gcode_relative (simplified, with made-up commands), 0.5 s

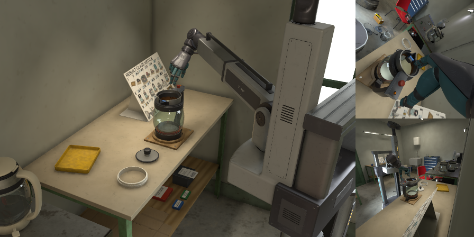R 714 -172 299, 25 8 -97, -27 96 1, 93, tips 15 -10 122, 24 103 119, 6 105 123, -8 32 78, -18 32 70. Base. Camera -488 1177 1041, 58 -66 -47, -74 -67 3

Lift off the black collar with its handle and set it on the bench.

G91 G1 X1.6 Y-4.7 Z-1.8
